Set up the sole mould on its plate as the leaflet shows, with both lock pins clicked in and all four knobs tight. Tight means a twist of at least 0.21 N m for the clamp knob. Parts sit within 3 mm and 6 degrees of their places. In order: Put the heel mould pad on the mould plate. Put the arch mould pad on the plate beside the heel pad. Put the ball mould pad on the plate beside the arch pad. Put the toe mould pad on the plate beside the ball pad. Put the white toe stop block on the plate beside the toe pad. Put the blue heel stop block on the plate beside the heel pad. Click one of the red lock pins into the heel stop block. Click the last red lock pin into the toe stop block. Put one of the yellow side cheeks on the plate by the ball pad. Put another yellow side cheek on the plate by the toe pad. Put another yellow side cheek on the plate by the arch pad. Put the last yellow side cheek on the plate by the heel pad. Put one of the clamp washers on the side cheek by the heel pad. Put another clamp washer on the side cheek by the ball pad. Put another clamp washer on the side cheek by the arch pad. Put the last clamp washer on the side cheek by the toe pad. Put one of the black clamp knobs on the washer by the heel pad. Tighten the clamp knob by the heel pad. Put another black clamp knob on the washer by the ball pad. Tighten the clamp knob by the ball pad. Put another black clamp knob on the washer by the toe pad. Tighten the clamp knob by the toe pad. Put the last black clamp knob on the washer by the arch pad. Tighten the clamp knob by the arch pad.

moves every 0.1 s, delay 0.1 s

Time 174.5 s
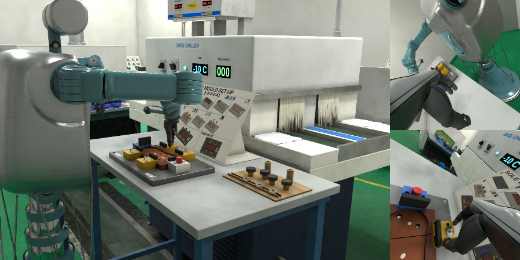C513 R479594605500600500511500599023t515520624i515574625m506544571e497530512 L393572656500600500459500591064t515493624i521413626m504414625e317527670

R506483494t501507499i501496500m500500501
R515482483500502500500t501510499i501493500m500500497
R525486472500505500500t500502500i500500501m500500501e500489466
R531492464500507500500i499501501e498492459
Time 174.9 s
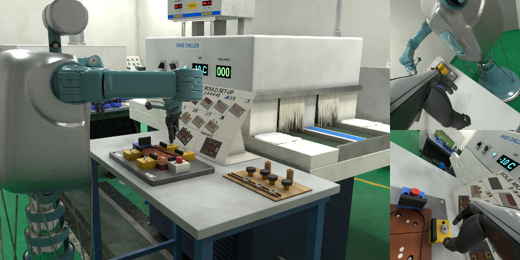C513 R483588600500600500513500599016t516526624i516571625m506543572e498526504 L393572656500600500459500591064t515493624i521413626m504414625e317527670

R535496461500508500500t500501500i500497500m500500501e495496458
R535500460500509501500t500498500i500498500m500500501e493499459
R536500460500509500500
R536500460500509500500
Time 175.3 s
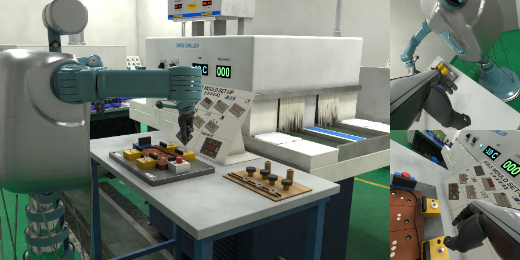C513 R498587583500600500525500597017t516524624i515571625m506543574e495525486 L393572656500600500459500591064t515493624i521413626m504414625e317527670

R536499460499509500500
R535501460499509500500
R535501460500509500500
R536500460500509500500e487499474
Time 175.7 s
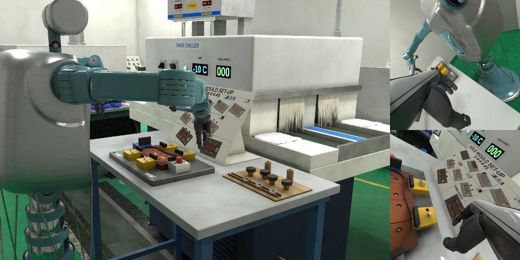C513 R513587567500600500537500593019t515523624i515571626m506543574e490527473 L393572656500600500459500591064t515493624i521413626m504414625e317527670

R536500459499509500500e488498479
R536500460499509500500e489500482
R535501460500509500500e489501483
R535502460500509500500
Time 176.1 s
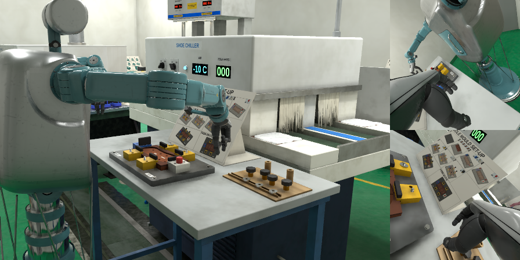C513 R529587550499600500549500587019t516523624i515571626m506543574e485526464 L393572656500600500459500591064t515493624i521413626m504414625e317527670

R535504461500508499500
R530510466500506499500
R524516473500504500500
R514519484499502500500
